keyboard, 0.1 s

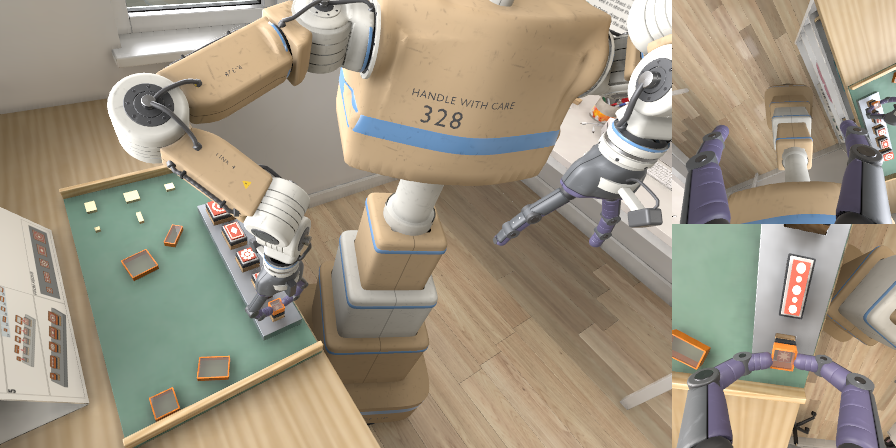R -9 709 406, 0 100 0, 78 0 62, 20, tips 0 -20 130, 0 17 130. L 362 381 361, 0 100 0, -100 0 -10, 126, tips 0 75 146, 0 -74 147. Base. Camera 767, 11 74 67, 99 -15 0

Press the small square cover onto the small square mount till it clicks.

R> f4 x15
